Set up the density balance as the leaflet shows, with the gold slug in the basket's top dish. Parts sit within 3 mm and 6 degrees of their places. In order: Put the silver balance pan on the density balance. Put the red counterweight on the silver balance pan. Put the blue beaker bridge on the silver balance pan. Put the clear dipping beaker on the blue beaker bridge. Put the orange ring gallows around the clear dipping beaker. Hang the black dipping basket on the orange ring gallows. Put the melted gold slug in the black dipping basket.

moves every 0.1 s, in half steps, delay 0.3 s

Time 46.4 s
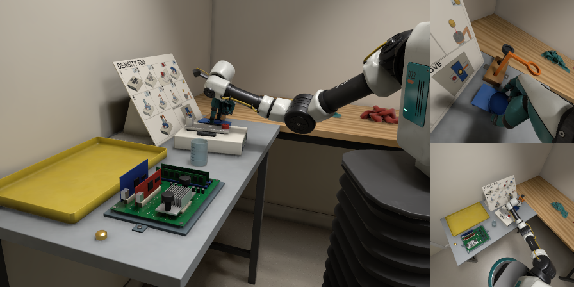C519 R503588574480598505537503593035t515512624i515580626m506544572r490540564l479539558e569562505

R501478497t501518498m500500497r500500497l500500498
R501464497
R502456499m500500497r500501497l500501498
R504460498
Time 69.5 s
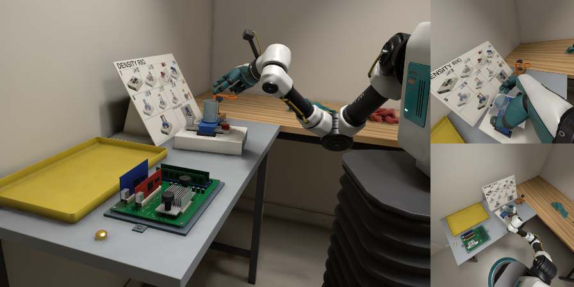C519 R503547521421561505505498600064t515507625i524586626m507586626r490540566l479539560e596575505

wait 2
R500496496
hold
R498496496
hold
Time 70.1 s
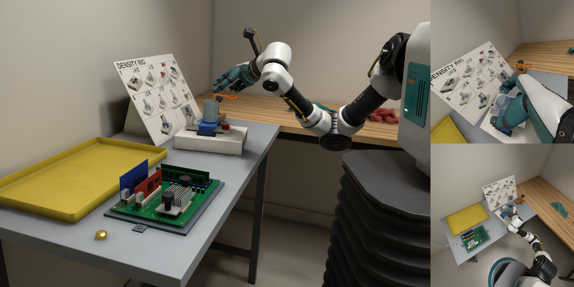C519 R503547521421561505505499600064t515507625i524586626m507586626r490540566l479539560e595575504

hold
hold
B499498500
B497494500
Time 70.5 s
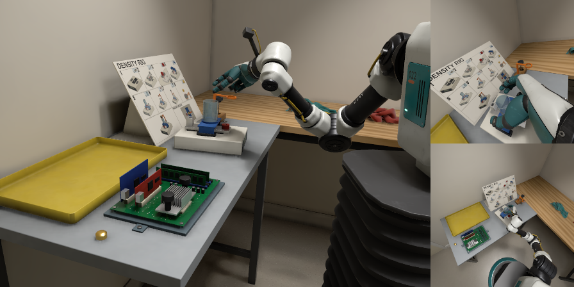C519 R502547521421561505505499600064t515507625i524586626m507586626r490540566l479539560e595576504

B495487500
B492480500
B489473501
B487468501
B485464500
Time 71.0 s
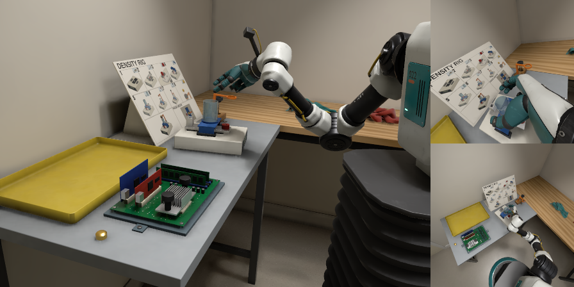C519 R504547524421561505505498600064t515507625i524586626m507586626r490540566l479539560e598575509

B484461500
B483458501
B482457501
B482457500
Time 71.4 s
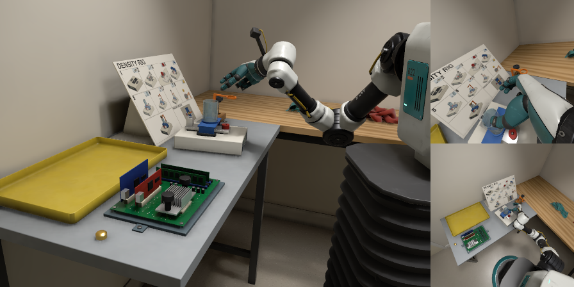C519 R511548538421561505505499600064t515507625i524586626m507586626r490540566l479539560e605575523

B482457500
B484460501
B485464501
B487469500
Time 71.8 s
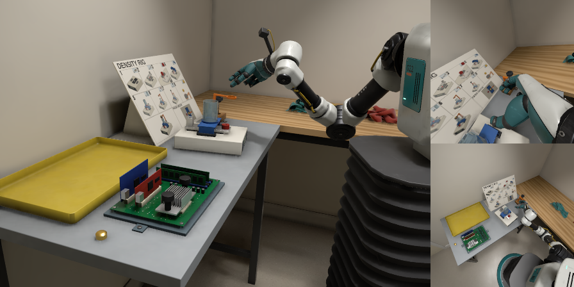C519 R519547555421561505505499600064t515507625i524586626m507586626r490540566l479539560e613576541

B489473500
B492479501
B494486501
B497494500
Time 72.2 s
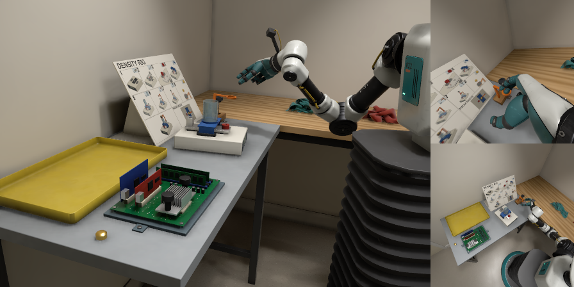C519 R527547569421561505505499600064t515507625i524586626m507586626r490540566l479539560e619576553

hold
hold
hold
hold
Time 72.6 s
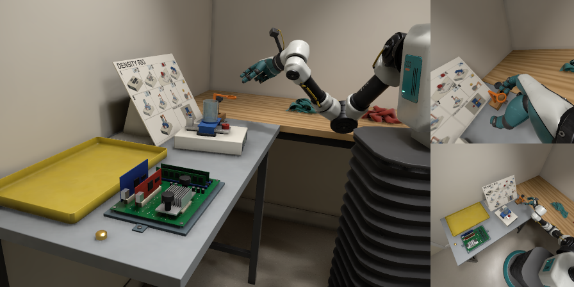C519 R529547574421561504505499600064t515507625i524586626m507586626r490540566l479539560e621576557

hold
hold
hold
hold
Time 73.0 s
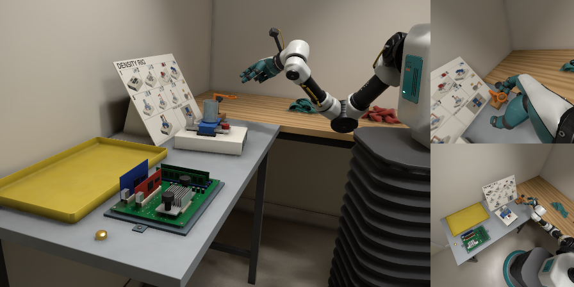C519 R528547574421561505505499600064t515507625i524586626m507586626r490540566l479539560e621576557

Rt500499500i499502500m499498499
Rt500494500i497507500m499483493
Rt500487500i494514499m498464475
Rt500483499i494513499m500462458
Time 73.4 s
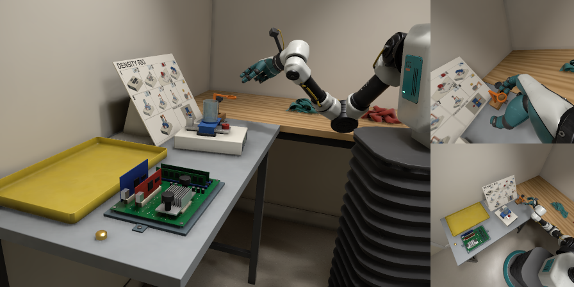C519 R529547574421561505505499600064t515507625i524586626m507586626r490540566l479539560e621576557

Rt500486498i494512498m502477460
Rm502491477
Rm500499490
Rm500499495
